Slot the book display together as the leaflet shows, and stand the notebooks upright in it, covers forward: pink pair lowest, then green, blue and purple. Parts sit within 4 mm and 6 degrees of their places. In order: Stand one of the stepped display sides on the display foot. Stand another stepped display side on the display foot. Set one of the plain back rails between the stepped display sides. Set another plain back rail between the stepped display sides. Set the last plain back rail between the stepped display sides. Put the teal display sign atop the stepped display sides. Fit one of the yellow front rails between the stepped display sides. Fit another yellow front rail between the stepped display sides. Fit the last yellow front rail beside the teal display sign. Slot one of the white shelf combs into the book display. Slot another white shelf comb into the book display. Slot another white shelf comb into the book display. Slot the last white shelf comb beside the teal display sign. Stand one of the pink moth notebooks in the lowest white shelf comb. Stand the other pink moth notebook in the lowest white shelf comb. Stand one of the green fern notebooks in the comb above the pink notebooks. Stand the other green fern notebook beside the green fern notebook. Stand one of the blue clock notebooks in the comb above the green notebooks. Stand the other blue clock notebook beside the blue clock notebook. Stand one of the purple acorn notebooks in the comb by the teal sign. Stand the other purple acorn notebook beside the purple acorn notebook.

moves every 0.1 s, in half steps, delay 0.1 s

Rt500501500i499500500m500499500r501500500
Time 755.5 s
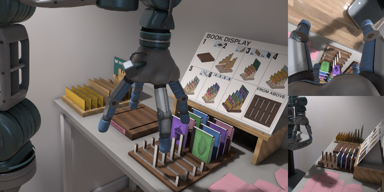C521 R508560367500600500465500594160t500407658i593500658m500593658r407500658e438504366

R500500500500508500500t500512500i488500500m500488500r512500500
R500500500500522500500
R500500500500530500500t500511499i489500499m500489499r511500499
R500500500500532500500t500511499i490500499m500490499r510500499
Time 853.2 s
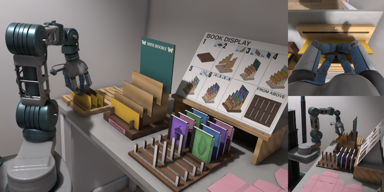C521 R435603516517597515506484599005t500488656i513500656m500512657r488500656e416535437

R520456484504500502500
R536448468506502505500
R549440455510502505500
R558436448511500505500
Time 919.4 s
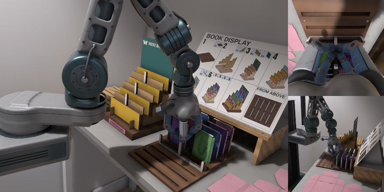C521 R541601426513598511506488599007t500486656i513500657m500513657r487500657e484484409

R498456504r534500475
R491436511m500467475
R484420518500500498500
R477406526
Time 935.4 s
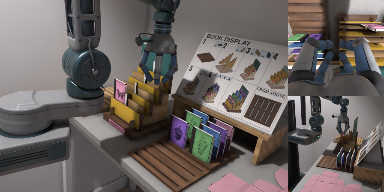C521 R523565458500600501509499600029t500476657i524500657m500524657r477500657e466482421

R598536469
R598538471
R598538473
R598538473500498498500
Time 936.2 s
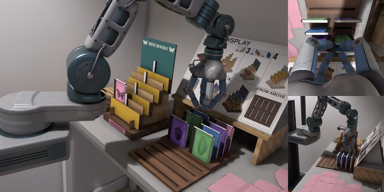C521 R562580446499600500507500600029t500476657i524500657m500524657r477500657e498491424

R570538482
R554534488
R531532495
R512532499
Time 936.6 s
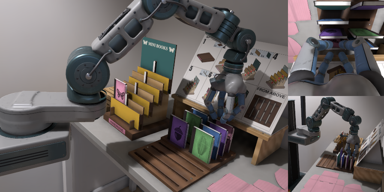C521 R577588442499600500507500600029t500476657i524500657m500524657r476500657e511500424

R502532500
R500530500
R500518502
Rr499500500
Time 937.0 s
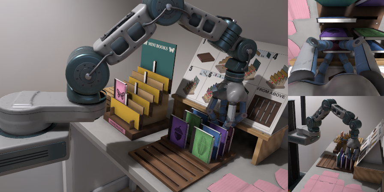C521 R578595441500600500508500600028t500476657i524500657m500523657r477500657e514503425

Rm500502501
hold
Rt500504500i495500500m500497501r503500501
hold
Rt500505500i495500500m500496500r504500500
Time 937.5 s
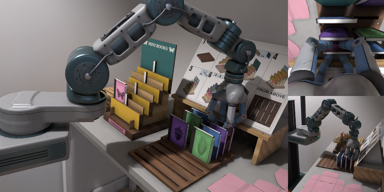C521 R578595441500600500508500600026t500477657i523500657m500522657r478500657e514503424

Rt500505500i495500500m500495500r505500500
Rt500505500i495500500m500495500r505500500
Rt500505500i495500500m500495500r505500500
Rt500502499i495500498m500496498r504500498
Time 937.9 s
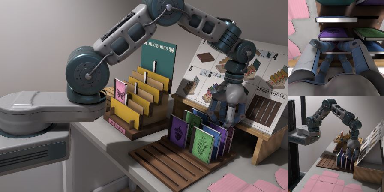C521 R579596442500600500507500600016t500482658i518500658m500517658r483500658e514503425

Rt500506496i489500494m500489494r511500494
Rt500511493i483500489m500483489r517500489
Ri483500490m500483490r517500490
R500496500
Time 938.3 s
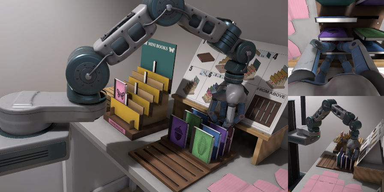C521 R579596442500600500507500600011t500484656i516500657m500515657r485500657e514503425

R500478500t500509495
R500456500
R498428498
R494410497
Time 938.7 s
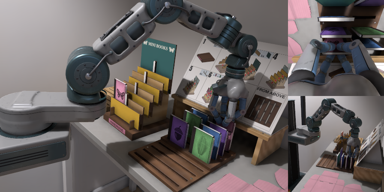C521 R578589442500600500507500600011t500484656i516500657m500515657r485500656e512502424

R487398494
R477396491
R461400486
R444410482
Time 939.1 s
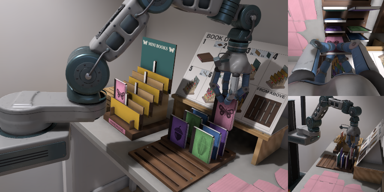C521 R575568440501600500508500600011t500484656i516500657m500515657r485500656e506496423

R424430480
R408448480
R397466487
R394478498
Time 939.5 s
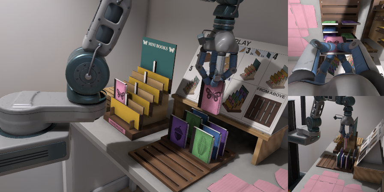C521 R558554436501600500508500600011t500484656i516500657m500515657r485500656e490486418

R391488518
R394494533500502502500
R397498541
R400502547e421500503
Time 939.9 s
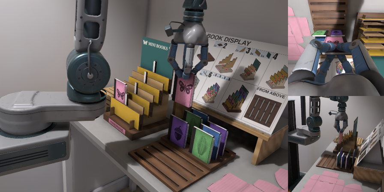C521 R536552440501600500509499600011t500484656i516500657m500515657r485500656e469482415

R404514554
R407526556
R413534557
R419536556
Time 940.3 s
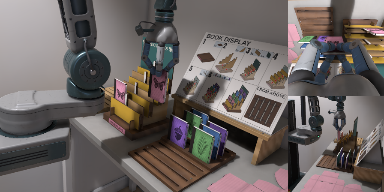C521 R516555451501600500509500600011t500484656i516500657m500515657r485500656e454482415

R430536551502500500500
R439534544
R452532535
R465530528
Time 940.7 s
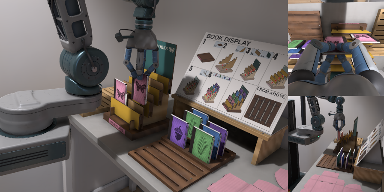C521 R501563461501600501509499600011t500484656i516500657m500515657r485500656e447484415

R482526518
R495522508
R502514502500502500500
hold
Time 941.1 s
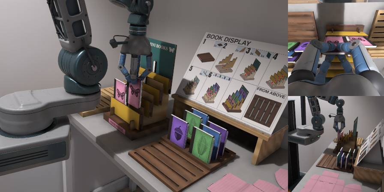C521 R498568464501600501509499600011t500484656i516500657m500515657r485500656e446484416

hold
hold
R502500500
R502504504
R503508506
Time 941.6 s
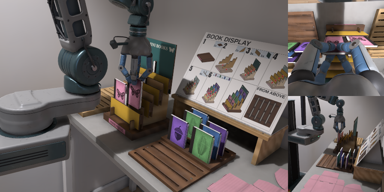C521 R498569464501600501510499600011t500484656i516500657m500515657r485500656e446484416

R503510508
R501510506
R500510504
R500510502
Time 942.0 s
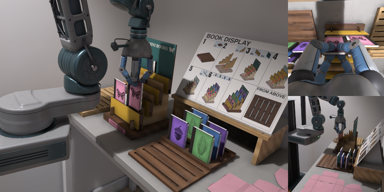C521 R498571466501600501510499600011t500484656i516500657m500515657r485500656e448483418

R500510500
R500510500
R500512500
R500512500
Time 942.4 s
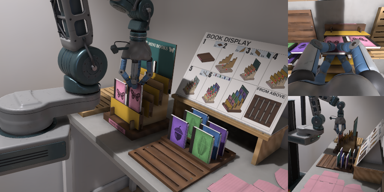C521 R498573466501600501510499600011t500484656i516500657m500515657r485500656e449483419

R500510500
R500510500
R500512500
R500512500
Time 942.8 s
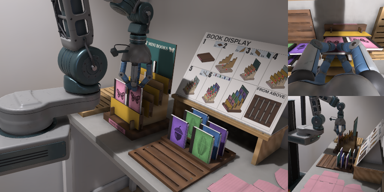C521 R499576466501600501510499600011t500484656i516500657m500515657r485500656e449483419

R498510500
R500510500t500508496
R500512500
R500512498
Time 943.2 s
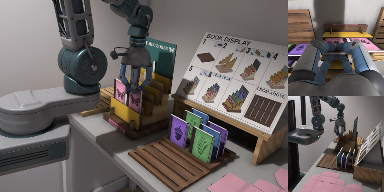C521 R498578466501600501510499600011t500484656i516500657m500515657r485500656e450483420

R500510498
R500506500
hold
hold
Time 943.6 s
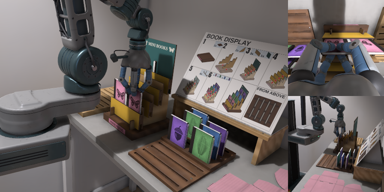C521 R498580466501600501510499600011t500484656i516500657m500515657r485500656e451482421

Rt500506497i488500493m500487493r512500494
Rt500502499i496500498m500496498r504500498
Rt500499500i501500500m500501500r499500500
Rt500497500i503500500m500503500r497500500
Rt500495500i505500500m500505500r495500500
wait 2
Ri502500500m500503500r497500500
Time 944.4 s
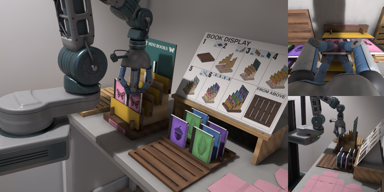C521 R498580466501600501510499600022t500479656i520500657m500520657r480500657e451482421

R500498500t500499500i502500500
R496484498t500499501
R497468494t500498501m500502501r498500501
R509456487
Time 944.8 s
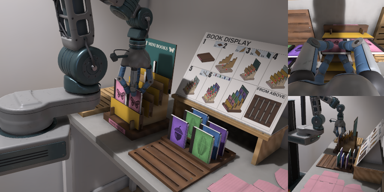C521 R498579466501600501510499600026t500478657i523500657m500522657r478500657e450483420

R528452481
R555452474i501500501
R576460470
R592480470498498502500
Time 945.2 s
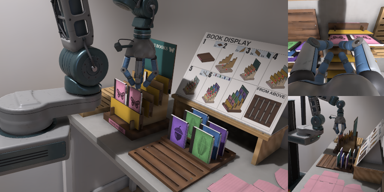C521 R504569462501600501510499600028t500476657i523500657m500524658r476500658e450483417

R600502473
R601520479
R598532483
R596546490500498500500
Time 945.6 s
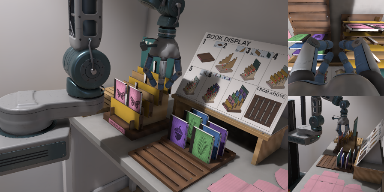C521 R524568457500600500509500600028t500476657i524500658m500524658r476500658e464481422

R591556496
R585560497
R575560498
R563556499
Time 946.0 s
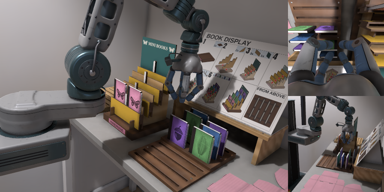C521 R543579455499600500508500600028t500476657i524500658m500524658r476500658e484485427

R548550501
R528544501
R510540501
R502534500
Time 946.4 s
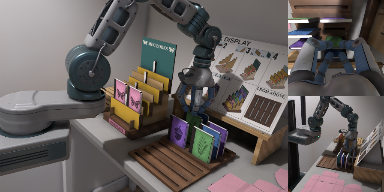C521 R554590455499600500508500600028t500476657i524500658m500524658r476500658e496490430

R500528500
R500518500
hold
hold
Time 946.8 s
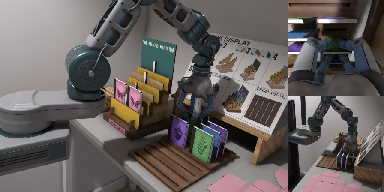C521 R554596455500600500508500600028t500476657i524500658m500524658r476500658e498492431

hold
Rt500505500i494500500m500494500r506500500
hold
Rt500505500i494500500m500494500r506500500
Rt500505500i494500500m500494500r506500500
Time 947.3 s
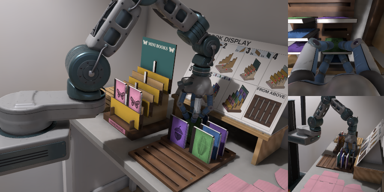C521 R554596455500600500508500600021t500480657i520500658m500520658r480500658e498492431

Rt500505500i494500500m500494500r506500500
Rt500501500i497500499m500497499r502500499
Rt500504497i491500495m500491495r509500495
Rt500509495i484500491m500485491r515500491
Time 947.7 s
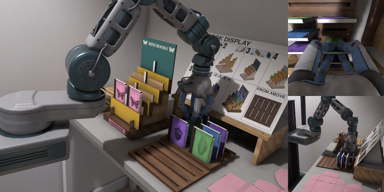C521 R554595455500600500508500600015t500483658i517500659m500517659r483500659e498492431

Rt500512493i481500489m500481489r519500489
Rt500511494m500483490r517500490
R500488500
R500470500t500509495
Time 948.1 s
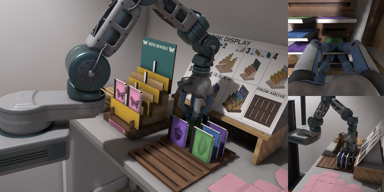C521 R554596455500600500508500600011t500484656i515500657m500515657r485500657e498492431

R494454499
R486446498r516500491
R472436497
R456420495
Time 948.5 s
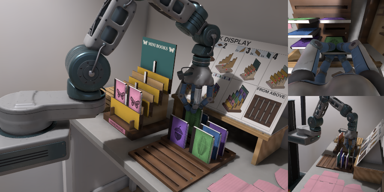C521 R551584455500600500508500600011t500484656i515500657m500515657r485500657e491488429

R442408496
R436406497
R432410499
R429412502
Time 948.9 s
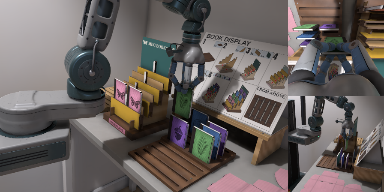C521 R540567454501600500508500600011t500484656i515500657m500515657r485500657e479483425

R422418512
R415430523
R409446536
R406460548
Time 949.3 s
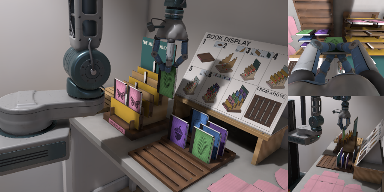C521 R521549458501600500508500600011t500484656i515500657m500515657r485500657e459482420

R405472558
R404482564
R408490568
R413500573
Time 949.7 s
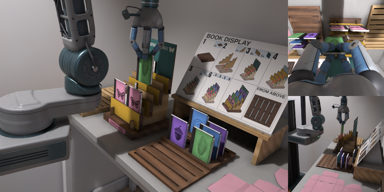C521 R501545471501600500508500600011t500484656i515500657m500515657r485500657e450483419

R429514575500500500500
R452528573502502500500
R473538565502502500500
R490544551502502500500
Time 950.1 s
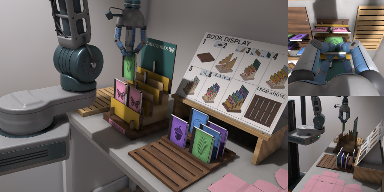C521 R490549484501600500509500600011t500484656i515500657m500515657r485500657e448482424

R500544534
R506536519
R505524507
R502512500
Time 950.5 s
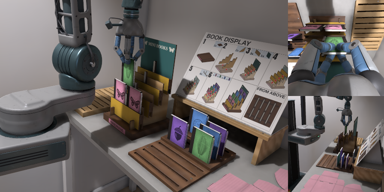C521 R490557491501600500509500600011t500484656i515500657m500515657r485500657e451482430

hold
hold
hold
R504502502
R506506503
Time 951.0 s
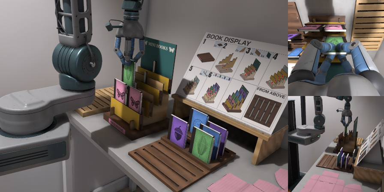C521 R490558491501600501509499600011t500484656i515500657m500515657r485500657e451482430

R506510503
R506510503
R504510502
R504510500
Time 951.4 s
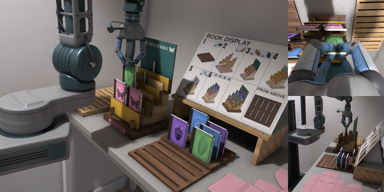C521 R491560491501600501509499600011t500484656i515500657m500515657r485500657e452481431

R502510498
R500510498
R500512500
R500512500
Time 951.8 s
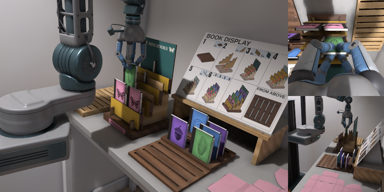C521 R491562491501600501509499600011t500484656i515500657m500515657r485500657e452481432

R500510500t500509496i482499489m501483490r516499492
R500510500
R500512500
R500512500
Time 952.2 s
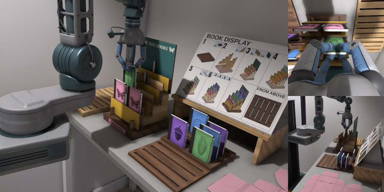C521 R491565492501600501509499600011t500484656i515500657m500515657r485500657e453481432

R500510500
R500510498
R500512498
R500512500
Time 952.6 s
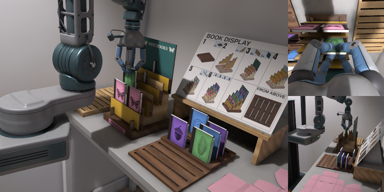C521 R491567491501600501509499600011t500484656i515500657m500515657r485500657e453481433

R500510500
R500510500
hold
R500502500
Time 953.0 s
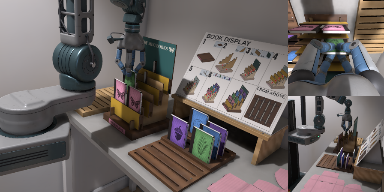C521 R491570491501600501509499600011t500484656i515500657m500515657r485500657e454481434

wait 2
Rt500505498i491499496m500491496r508499496
Rt500499500i499500500m500501500r499500500
Rt500498500i502500500m500502500r498500500
Rt500496500i504500500m500504500r496500500
Rt500496500i504500500m500504500r496500500
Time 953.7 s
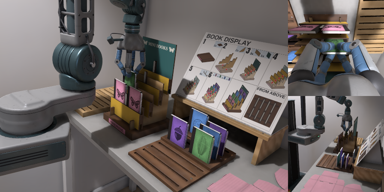C521 R491570491501600501509499600016t500482657i517500658m500517657r483500657e454481434

Ri503500500
Rt500499500i503500500m500503500r497500500
Rt500499500r497500500
R498492498m500502500
R496478496t500499501i501500500
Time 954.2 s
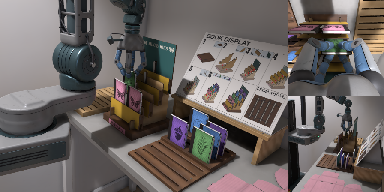C521 R491570491501600501509499600024t500479657i522500658m500522657r478500657e454481434

R501470488e485502488
R513470475
R529472457t500499500
R549470437
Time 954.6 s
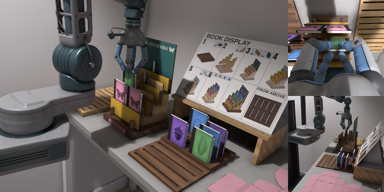C521 R493564488501600501509499600026t500478658i522500658m500522657r477500657e451482431

R563472422
R567476419
R570484417
R571490417498498500500
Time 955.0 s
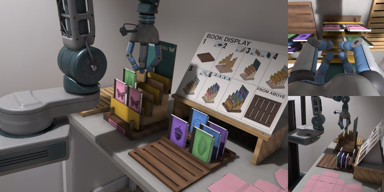C521 R506558472501600501509499600026t500477658i522500658m500523657r477500657e453482424

R571502419
R573516424
R573530426
R572540429
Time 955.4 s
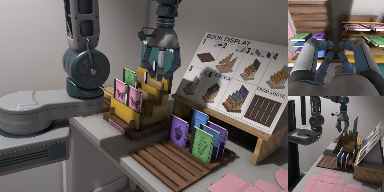C521 R522560455500600501508499600026t500477658i522500658m500523657r477500657e459482420

R572548431
R572552433
R572554435
R569556439500498500500
